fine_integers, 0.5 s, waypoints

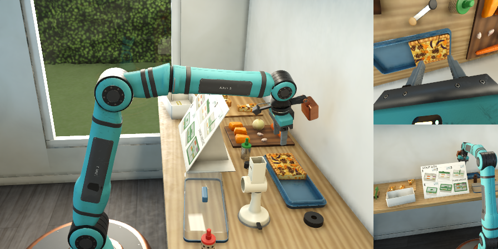R 650 436 154, 3 26 -96, -62 76 19, 55. Base. Camera 899 -771 761, -42 80 -43, 88 48 1
64985,43632,15415,-9830,28386,3676,5488,0,0,0

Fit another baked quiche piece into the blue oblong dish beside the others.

49235,56748,25228,-9067,28348,3001,5788,0,4,-4
